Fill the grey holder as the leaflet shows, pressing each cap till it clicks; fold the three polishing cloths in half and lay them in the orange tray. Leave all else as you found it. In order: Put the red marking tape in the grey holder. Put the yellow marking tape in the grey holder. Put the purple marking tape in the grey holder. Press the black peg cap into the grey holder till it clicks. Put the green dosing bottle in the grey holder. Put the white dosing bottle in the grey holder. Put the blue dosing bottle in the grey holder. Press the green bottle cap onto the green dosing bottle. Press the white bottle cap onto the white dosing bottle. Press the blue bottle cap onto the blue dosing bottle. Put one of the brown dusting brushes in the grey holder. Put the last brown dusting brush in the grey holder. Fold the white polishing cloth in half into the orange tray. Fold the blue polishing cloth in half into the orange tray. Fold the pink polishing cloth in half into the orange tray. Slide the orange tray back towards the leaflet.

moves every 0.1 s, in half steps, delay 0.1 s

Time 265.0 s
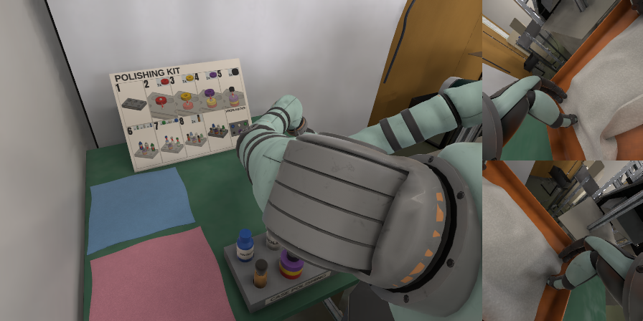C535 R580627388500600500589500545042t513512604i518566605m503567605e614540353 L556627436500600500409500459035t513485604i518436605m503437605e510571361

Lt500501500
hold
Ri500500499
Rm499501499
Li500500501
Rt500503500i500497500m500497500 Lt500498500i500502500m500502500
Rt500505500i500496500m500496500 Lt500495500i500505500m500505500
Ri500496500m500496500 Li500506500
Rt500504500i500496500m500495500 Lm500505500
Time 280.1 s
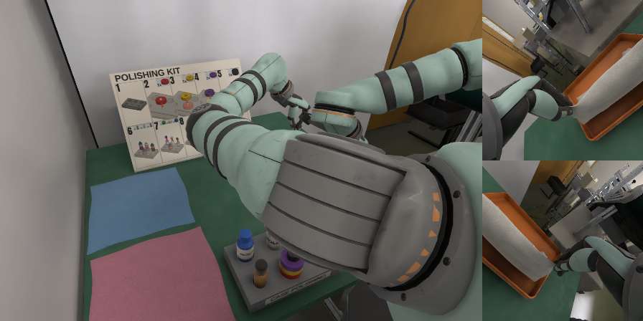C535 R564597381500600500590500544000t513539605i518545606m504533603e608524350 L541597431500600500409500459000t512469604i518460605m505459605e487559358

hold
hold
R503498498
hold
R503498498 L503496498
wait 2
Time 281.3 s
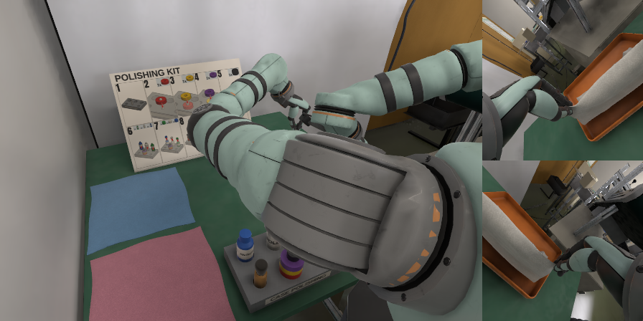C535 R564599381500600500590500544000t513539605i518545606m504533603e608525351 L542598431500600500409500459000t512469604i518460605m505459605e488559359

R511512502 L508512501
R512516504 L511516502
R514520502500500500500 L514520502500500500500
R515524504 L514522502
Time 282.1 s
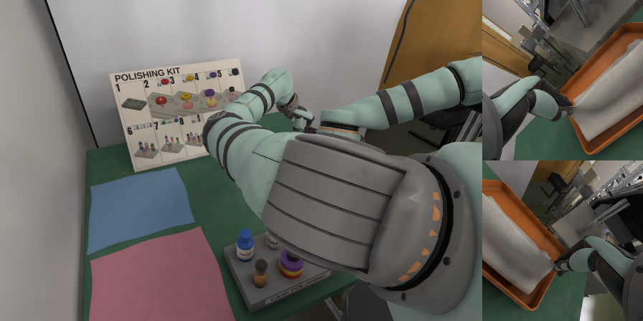C535 R570610384500600500590500544000t513539605i518545606m504533603e612531353 L548610434500600500409500459000t512469604i518460605m505459605e495564360

R517522503 L517522503
R518522505 L517522503
R516522506 L517522503
R515524504 L515522504
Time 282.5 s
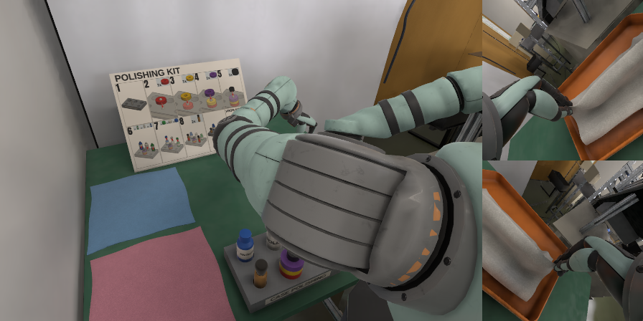C535 R573615385500600500590500544000t513539605i518545606m504533603e614535353 L551615435500600500409500459000t511469604i518460605m505459605e500566361

R513524501 L512522504
R510522500 L510522500
R508520501 L509520499
R507518500 L509516499
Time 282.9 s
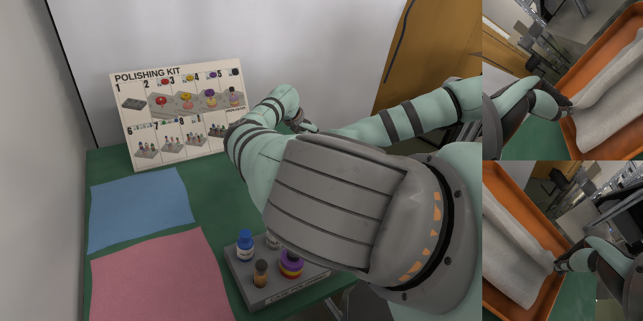C535 R575621386500600500590500544000t513539605i518545606m504533603e614539354 L553621436500600500409500459000t511469604i518460605m505459605e505568361

R507516500 L506514498
R507512500 L506512498
R506508498 L506508498
R504506499 L503504498
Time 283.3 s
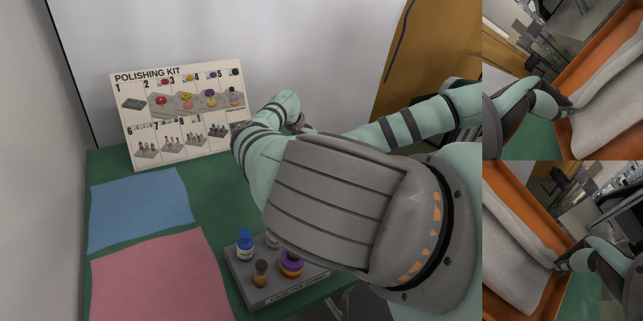C535 R576624386500600500590500545000t513539605i518545606m504533603e615541354 L554624437500600500409500459000t511469604i518460605m505459605e507569362

R503504498 L503504498
R503502498 L503504498
R503500500
hold
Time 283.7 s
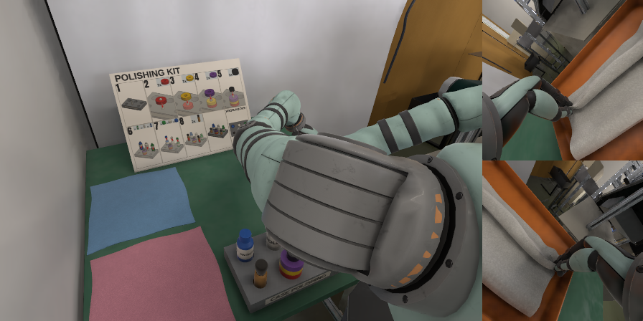C535 R576625386500600500590500545000t513539605i518545606m504533603e615542354 L554624437500600500409500459000t511469604i518460605m505459605e508569362

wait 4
R502496499
hold
hold
R502494499
R502492499 L502498496
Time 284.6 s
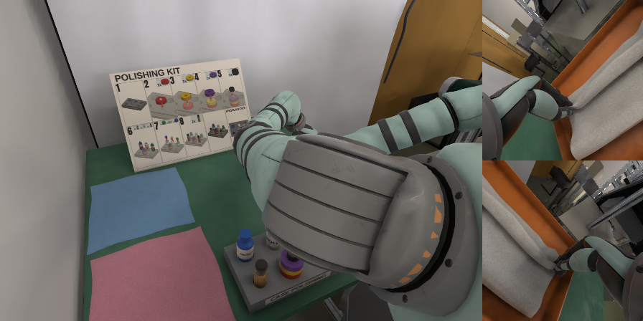C535 R576625386500600500590500544000t513539605i518545606m504533603e615542354 L554624437500600500409500459000t511469604i518460605m505459605e508569362

R504488499e506502501 L504492495
R504484499 L505488497
R503482498 L503484498
R503482498 L502480496
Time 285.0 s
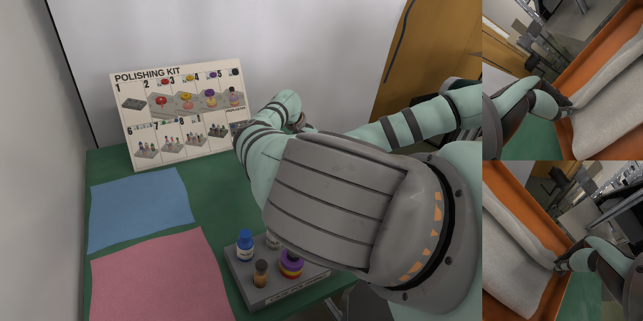C535 R577622387500600500590500544000t513539605i518545606m504533603e616541354 L555622437500600500409500459000t511469604i518460605m505459605e508568362

R503486498 L502484496
R503492498 L502490496
R502494499 L502492496
R502496499
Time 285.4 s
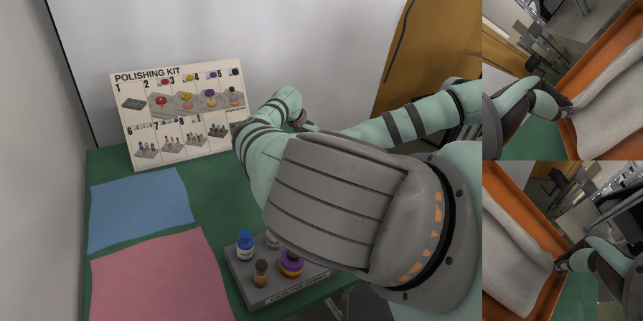C535 R577621387500600500590500544000t513539605i518545606m504533603e616539354 L555620437500600500409500459000t511469604i518460605m505459605e507568362

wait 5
R503496498t502519492i498486494m500501500 L502496496t503482493i498511495m499504497
R504496499t500502498i499498498m499511502 L503496498t502495498i499498500m499494500
R504496499t499482501i500513499m499525503 L506496498t502510500i500482501m499484501
R506496498t501478500i501517499m500527502 L506494498t502516501i501480501m499481501
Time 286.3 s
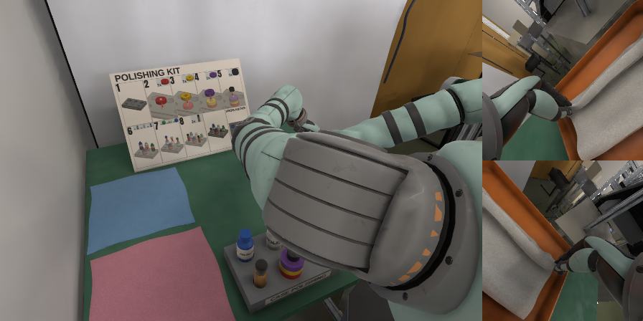C535 R577620387500600500590500544000t512537604i517549606m503541604e617539354 L555621437500600500409500459002t512469604i517455606m504452605e508567362

R507494500t501479500i501517499 L506492498t501518501i501482500m499485500
R507492500t500487499i500509500m501510500 L508490497t500510500i500489499m500491499
R507490500 L508488497i500495499
R506486501m500502500 L506486498m500498500
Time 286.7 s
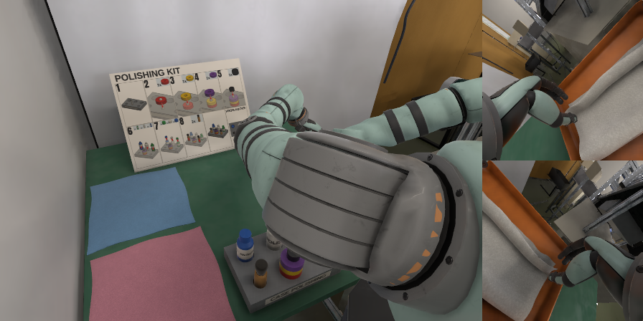C535 R579620387500600500590500545034t513517605i518564605m503562605e618538355 L556620438500600500409500459035t513485605i518437605m504437605e509567363

R504480499i500499500 L504480499
R503476498 L503474498
R503470498 L502468496
R500464497 L499462496
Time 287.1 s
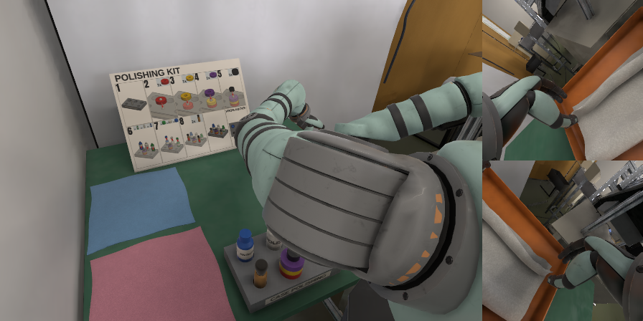C535 R579615388500600500590500544036t513515604i518564606m503564605e619534355 L557615438500600500409500459036t513485604i518436605m503436605e508565363

R497460495 L495458493
R494458495 L494458492
R494462495 L493462493
R494466495 L493466493
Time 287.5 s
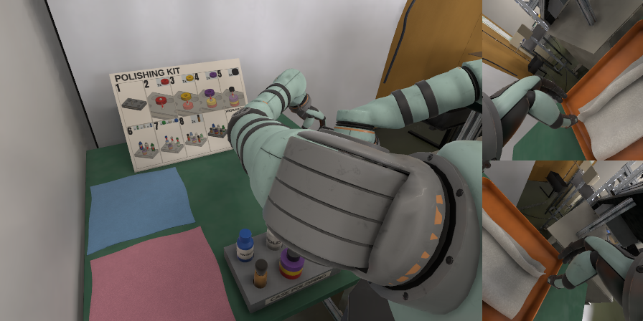C535 R578607387500600500590500544036t513515604i518564606m503564605e619528354 L556607437500600500409500459036t513485604i518436605m503436605e504562363

R497476495 L495474493
R497484495 L498482494
hold
hold
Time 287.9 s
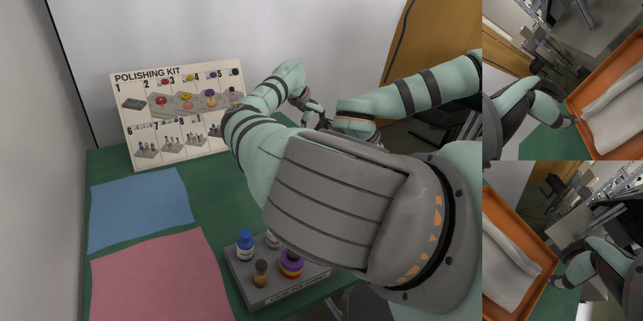C535 R577603387500600500590500544036t513515604i518564606m503564605e618526354 L554603437500600500409500459036t513485604i518436605m503436605e502561363

hold
R504496502500498500500t500498500i500502500m500502500 L502494499500498500500t500502500i500498500m500498500e502492503
R507494507500496500500 L501494502500494500500
R512490514500492500500 L501492504501490502500
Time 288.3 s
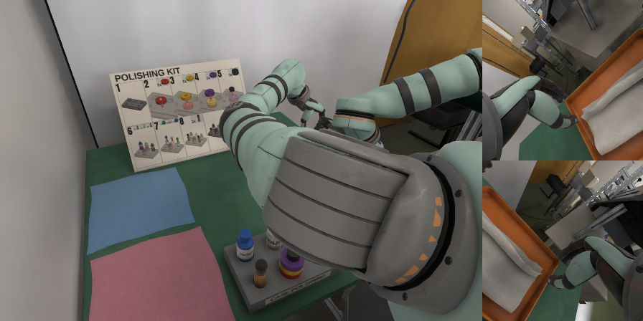C535 R577603388500600500589500547039t513513604i518565606m503565605e619526354 L554603437500600500410500456039t513487604i518435605m503434605e502560363

R515488521500490500500 L502488506501486502500
R521486529500486500500 L501484509502482503500
R525484536501482502500 L499482513504476502500
R529482545501478502500 L499482516504472502500
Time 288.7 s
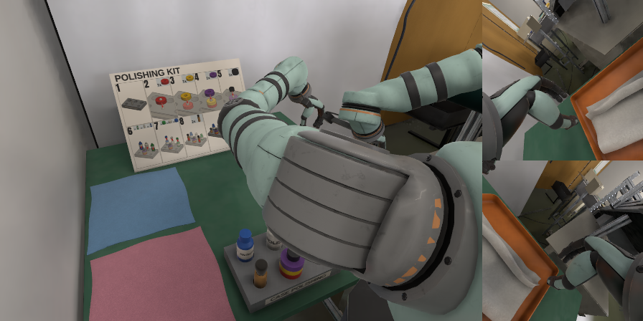C535 R581600395500600499583501555040t512513604i518565606m503566605e623524355 L554600440498600501417499445040t513487604i518434605m503434605e501558364

R531480551502476499500e535500505 L500480517502470503500
R532478553502474499500 L499478520503468505500
R534478555500474500500 L501476522505466504500
R531480551501474502500 L501478519504468502500
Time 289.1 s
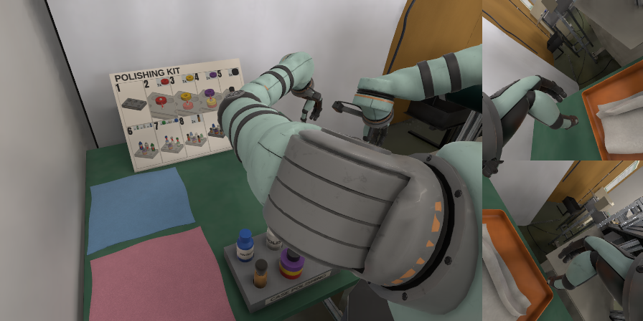C535 R589596409500600499569500572040t512513604i518565606m503566605e631522356 L553596446495600503435499424040t513487604i518434605m503434605e502554365

R531482547501476502500 L502480516502470503500
R527482542503480500500 L500482514503474505500
R524482537503482500500 L499482513505478504500
R520484532500484500500 L500486510504480502500
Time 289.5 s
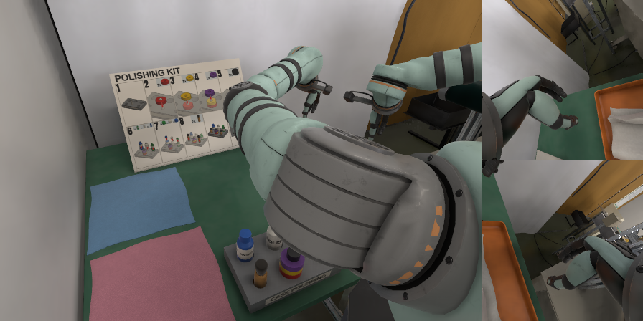C535 R594593418500600500557500582040t512513604i518565606m503566605e637522356 L553593450492600504451500413040t513487604i518434605m503434605e504551366

R517488527500486500500 L501486509501482502500
R514490520501490502500 L499488506501486502500
R512492514501492502500 L500492503501490502500
R509494509 L501492502501494502500
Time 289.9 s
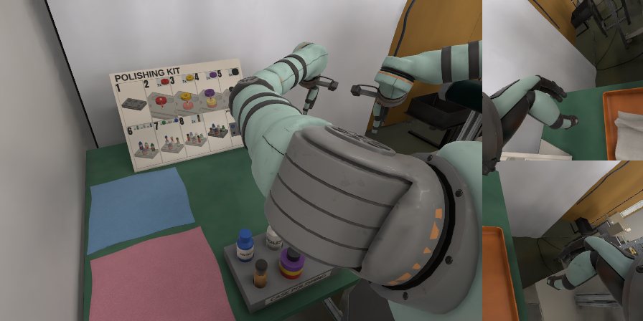C535 R597591423500600499551501586040t512513604i518565606m503566605e639523356 L553591452491600503460499408040t513487604i518434605m503434605e507550367

R505494504502498499500 L502494499501496502500
R503494500502498499500
L500496497
hold
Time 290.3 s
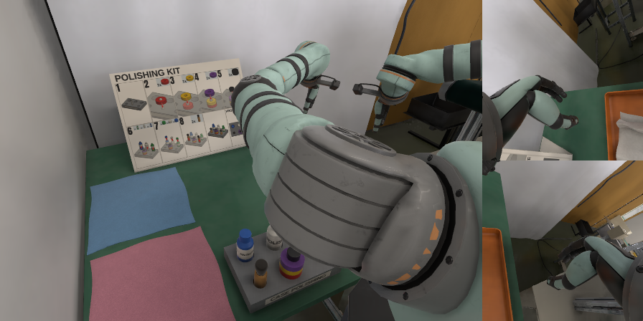C535 R597591424500600500550500587040t512513604i518565606m503566605e640523356 L553591452490599504461500408040t513487604i518434605m503434605e507549367

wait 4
R499498496
hold
hold
hold
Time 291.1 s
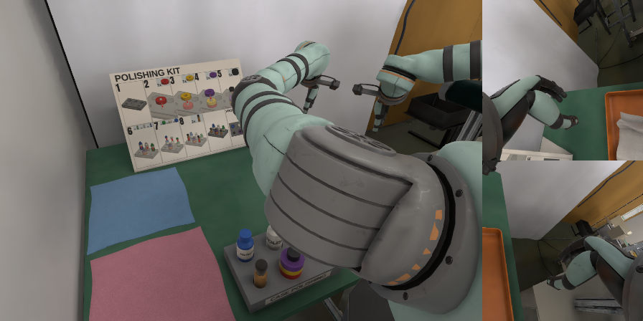C535 R597591424500600500550500587040t512513604i518565606m503566605e639523356 L553591452490599504461500408040t513487604i518434605m503434605e507549367

B500500502
B500500509
B500499519
R500496497 B500499529
B500499538
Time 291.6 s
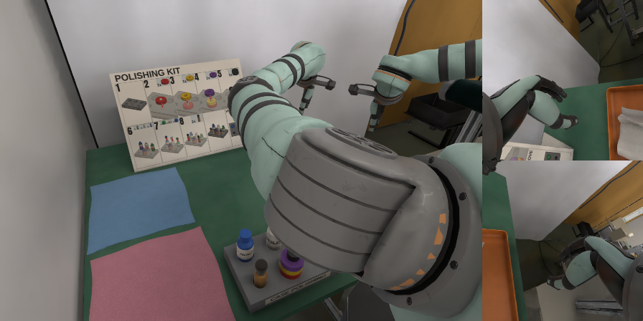C535 R591591424500600500546500589040t512513604i518565606m503566605e635523359 L546591451490599503465500406040t513487604i518434605m503434605e502549363

L499496496 B500499547
B499499554
B499499561
B500498568
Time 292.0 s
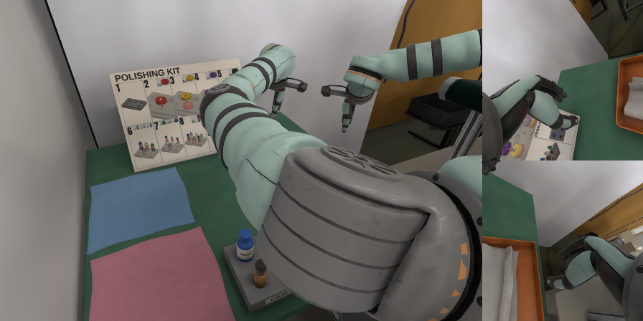C535 R568591424500600500532500595040t512513604i518565606m503566605e620523367 L519591444490599502479500402040t513487604i518434605m503434605e489549349

B500498573
B500498575
B500498577
B499498579
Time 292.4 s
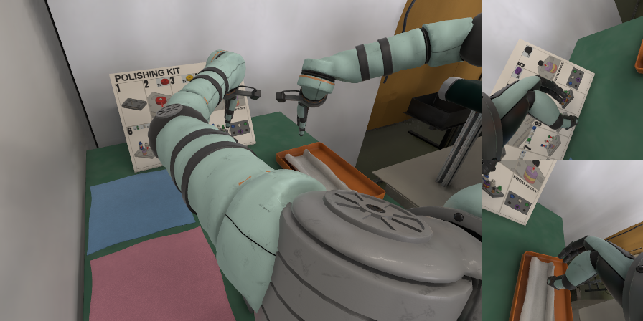C535 R529591416500600500507500600040t512513604i518565606m503566605e597523374 L477591423490599499505500400040t513487604i518434605m503434605e474549326

B499498578
B500498576
B500498573
B500499569
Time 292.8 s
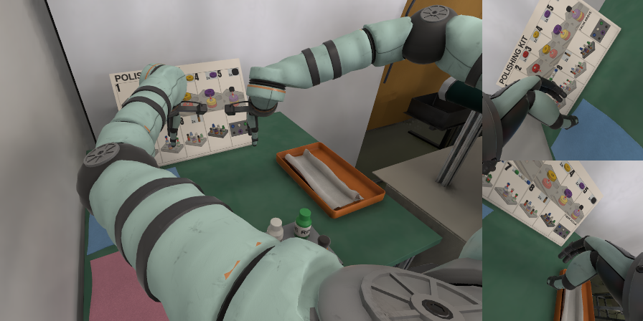C535 R501591403500600500486500599040t512513604i518565606m503566605e573523376 L448591398490599497526500403040t513487604i518434605m503434605e464549300

B500499563
B500498557
B499499550
B499499541
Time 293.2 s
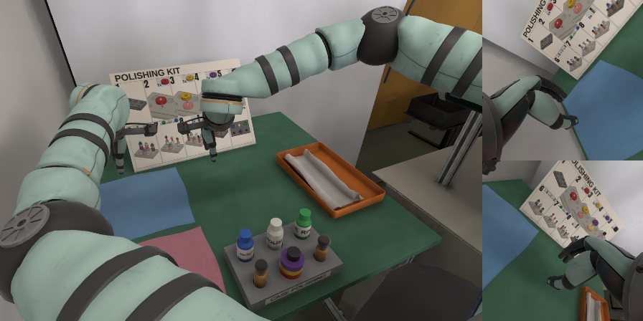C535 R476591384500600500466500594040t512513604i518565606m503566605e555523373 L426591369491599495545500411040t513487604i518434605m503434605e461549279

B500499531
B500499522
B500500512
hold
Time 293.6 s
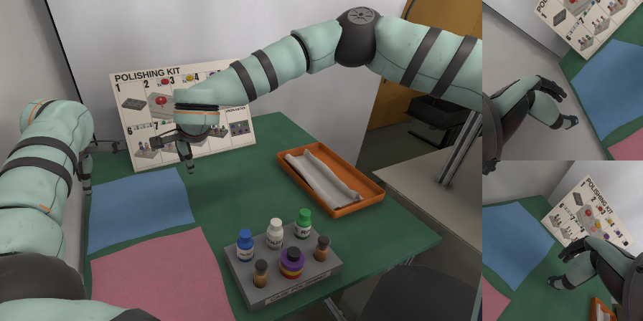C535 R468591376500600500459500591040t512513604i518565606m503566605e548523371 L419591358491599494551500414040t513487604i518434605m503434605e461549271

hold
hold
R504502499 L503500498
R502508499 L503508498
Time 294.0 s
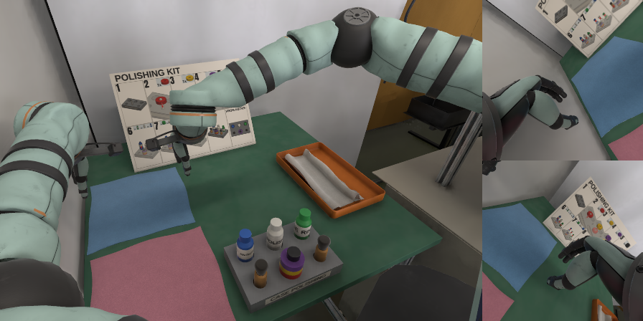C535 R468591376500600500459500591040t512513604i518565606m503566605e548523371 L419591357491599494551500414040t513487604i518434605m503434605e461549270

R499518498 L502518499
R499528498 L500528497
R499540498500498500500 L499540496500498500500
R497550500 L499550496
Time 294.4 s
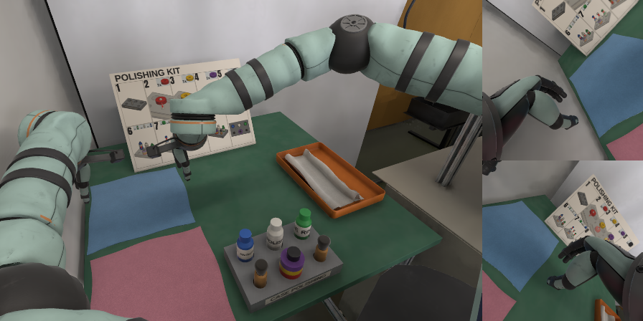C535 R467597376500600500459500591040t512513604i518565606m503566605e546528370 L419597357491599494552500414040t513487604i518434605m503434605e462553271

R496554498 L498552497501498502500
R496556498 L497554495
R499554498501498502500 L499552496
R499548498 L499548496500498500500
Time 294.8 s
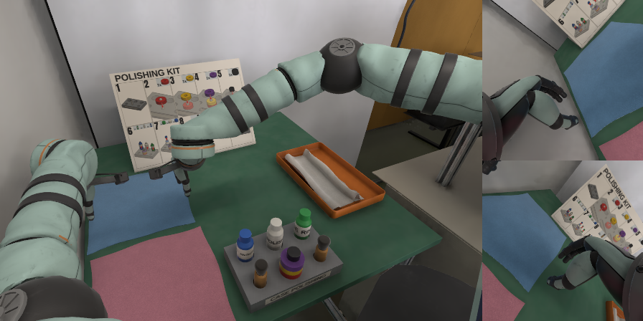C535 R466610376501600500458500591040t512513604i518565606m503566605e544537368 L417610356491599494553500415040t513487604i518434605m503434605e464559272

R499542498498498501500 L499542496
R499536498 L499534496
R499530498 L502530496
R500526497 L502526496501498502500
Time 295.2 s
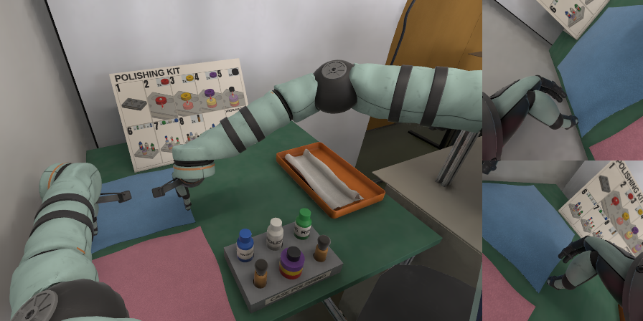C535 R465620375500600500457501590040t512513604i518565606m503566605e543544365 L416620356491599494553500415040t513487604i518434605m503434605e467563275

R502520499 L502518496
R502514499501498502500 L503512498
R502508499 L503508498
R503504500 L503502498
